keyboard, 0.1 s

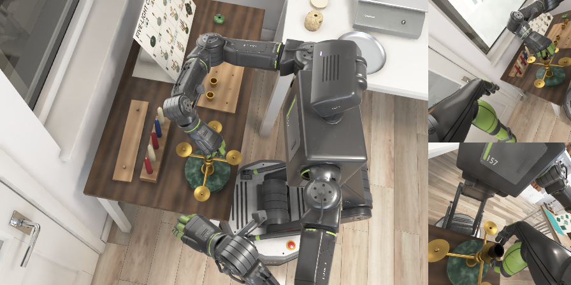R 45 1214 522, 0 100 0, 88 0 -48, 39, tips 15 20 124, 24 73 125, 6 74 126, -9 40 66, -21 39 59. L 22 1049 208, 0 100 0, 76 0 -65, 96, tips 15 12 123, 21 -106 124, 4 -106 125, -13 -107 122, -28 -104 102. Base. Camera 1448, 4 91 41, 100 -5 0

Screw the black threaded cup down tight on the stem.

-
